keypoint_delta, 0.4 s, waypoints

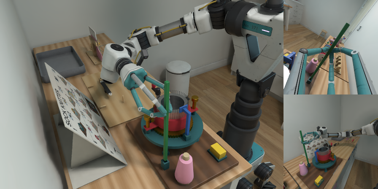R 44 383 450, 53 18 -83, -84 1 -54, 4, tips 0 -11 199, 4 5 197, -4 5 197. Base. Camera 648, -3 58 81, 100 5 0

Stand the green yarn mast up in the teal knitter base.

R500509500517501511482501489t500525490i478484488m522483487 B500500500
